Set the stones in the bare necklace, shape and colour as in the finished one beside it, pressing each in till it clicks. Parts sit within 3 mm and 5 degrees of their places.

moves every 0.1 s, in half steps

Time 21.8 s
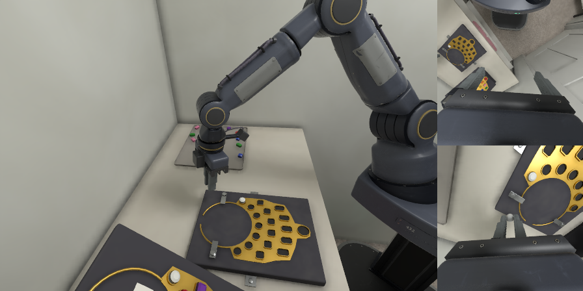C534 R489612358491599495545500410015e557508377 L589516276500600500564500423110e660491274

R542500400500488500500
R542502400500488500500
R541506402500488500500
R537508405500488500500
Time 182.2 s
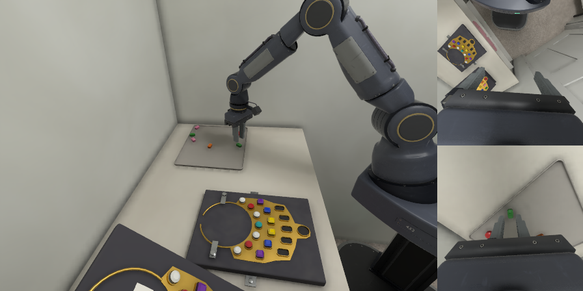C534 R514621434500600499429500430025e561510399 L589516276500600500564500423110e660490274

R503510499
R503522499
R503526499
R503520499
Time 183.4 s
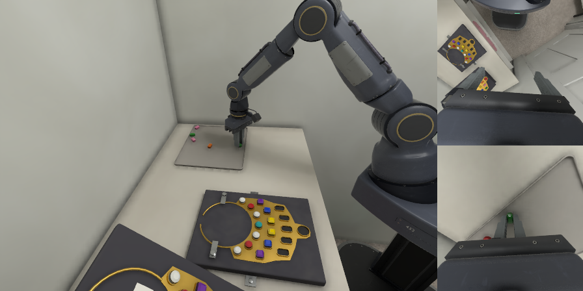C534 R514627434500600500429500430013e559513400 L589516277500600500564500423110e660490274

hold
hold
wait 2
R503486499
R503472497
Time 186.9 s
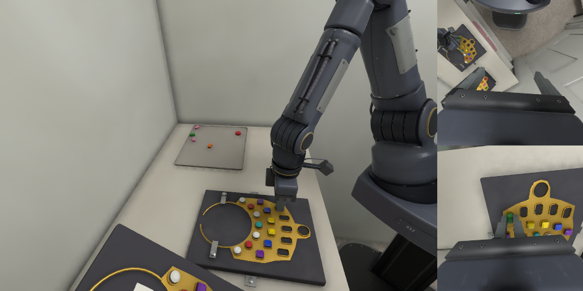C534 R536622349500600500483500401013e570498375 L589516276500600500564500423110e660490274

hold
hold
hold
hold
hold
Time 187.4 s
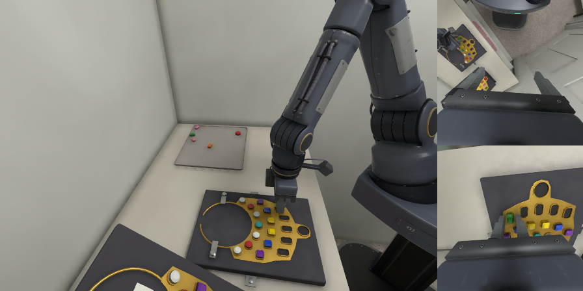C534 R536623349500600500483500401023e570498375 L589516276500600500564500423110e660491274

R503486499
R503478499500500500477
R502482501
hold
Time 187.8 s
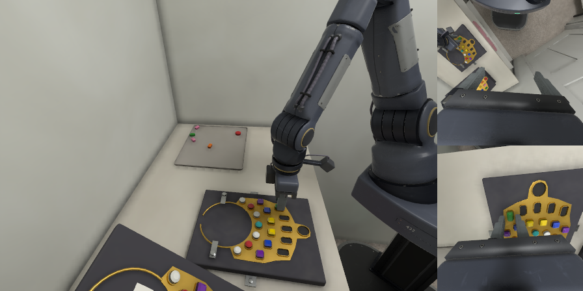C534 R536620349500600500484500401019e572497377 L589516276500600500564500423110e660490274

hold
hold
hold
hold
R503504499
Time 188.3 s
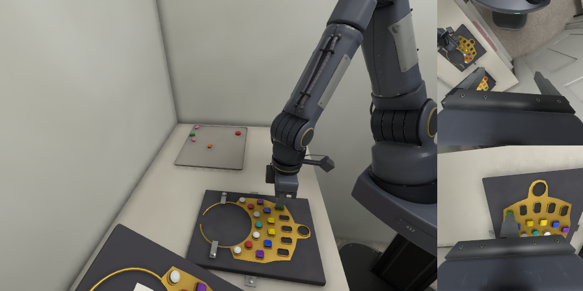C534 R536620349500600500483500401000e572497377 L589516276500600500564500423110e660490274

R503508499
R502508501
R502506501
hold
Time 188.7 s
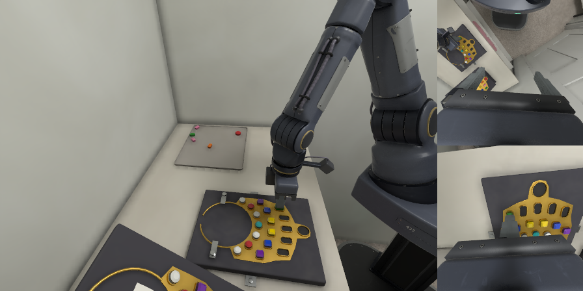C534 R536621349500600500483500401000e571498376 L590516276500600500564500423110e660490274

hold
R504512502
R504520502
R504524502
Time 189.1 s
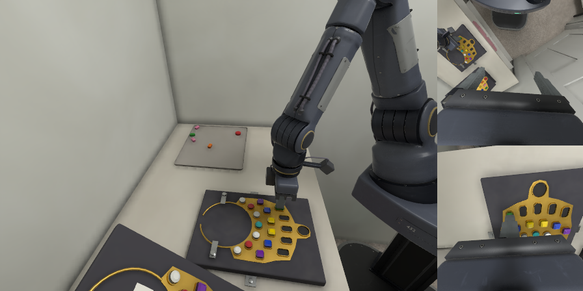C534 R536621349500600500483500401000e571498376 L590516276500600500564500423110e660490274

R504530502
hold
hold
R504516502
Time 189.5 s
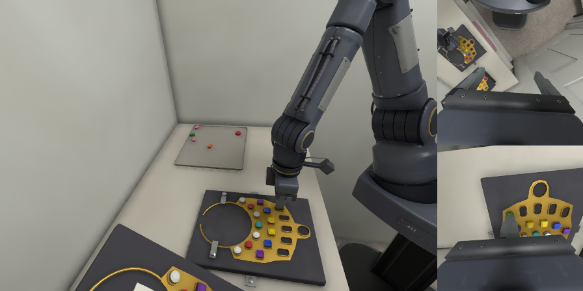C534 R536621349499600500483500401000e571498376 L590516276500600500564500423110e660490274

R504504502
R504502502
hold
hold
hold
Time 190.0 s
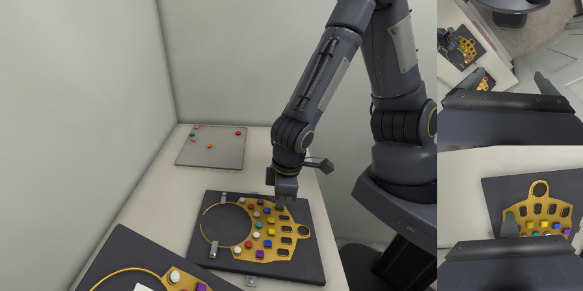C534 R536621349500600500483500401000e571498376 L589516276500600500564500423110e660491274

R504498502
R504494502500500500523
R502494501
hold
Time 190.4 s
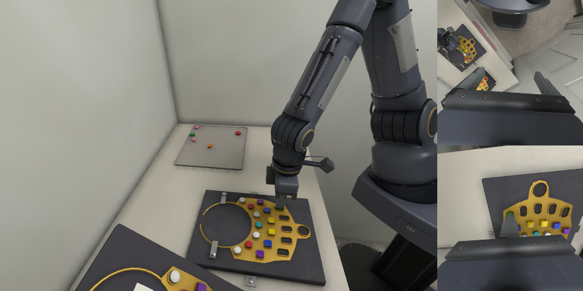C534 R536621349500600500483500401000e572498376 L589516276500600500564500423110e660491274

hold
hold
hold
hold
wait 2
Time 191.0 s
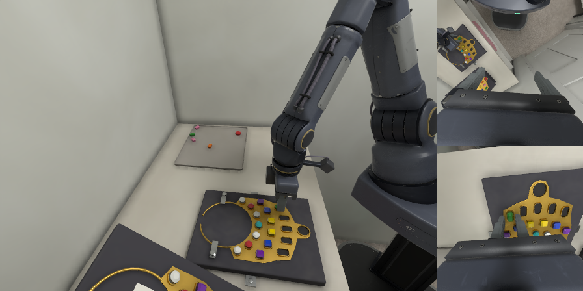C534 R536621349500600500483500401023e572498376 L589516276500600500564500423110e660490274

R502504501
R502508501
R502510501
R503506499
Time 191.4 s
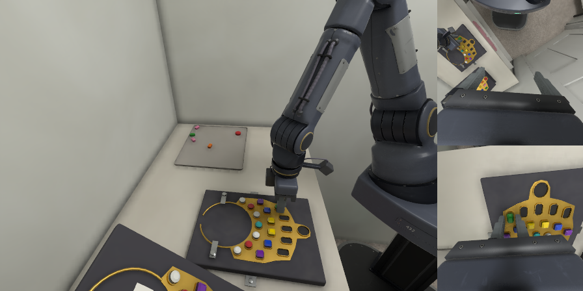C534 R536622349500600500483500401023e570498375 L589516276500600500564500423110e660490274

R503502499
R502500501
R502500501500500500477
hold
hold
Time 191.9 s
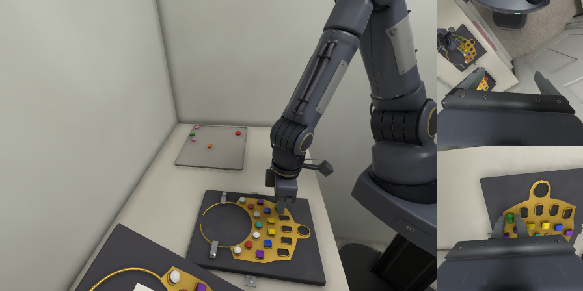C534 R536623349500600500483500401023e570499375 L589516276500600500564500423110e660490274

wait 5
R502498501
hold
R502496501
hold
R502494501
hold
hold
R502498501
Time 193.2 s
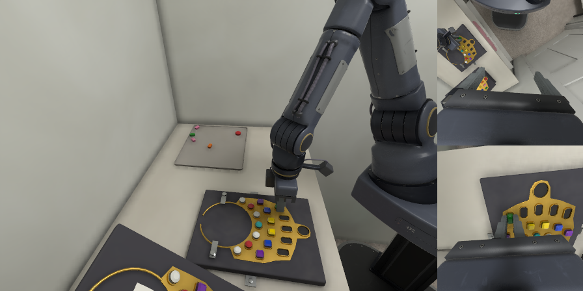C534 R536623349500600500483500401013e570499375 L589516276500600500564500423110e660491274

R502500501499500502510
hold
hold
hold
